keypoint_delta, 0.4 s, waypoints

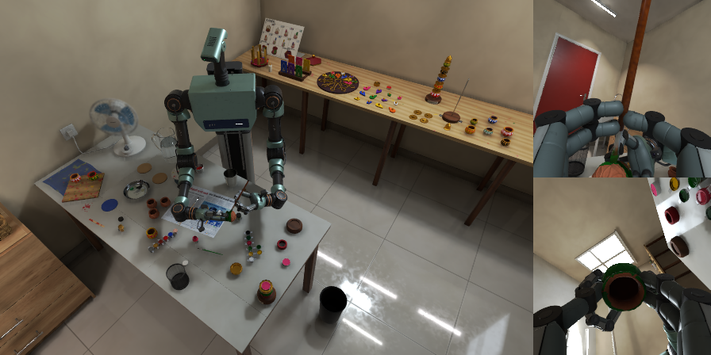R -227 1193 898, 99 -5 -15, 11 87 48, 37, tips 0 -27 145, 12 27 146, -12 28 146. L -178 1098 903, -83 -41 -38, -35 -15 93, 1, tips 0 10 129, 12 -7 130, -12 -9 131. Base. Camera 1377, -3 72 69, 100 3 0

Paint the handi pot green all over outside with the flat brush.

R500500499500539487500460513t500514496i500489497m500486496 L501502504501498500498496508t500484488i500515491m500514490 B500500500
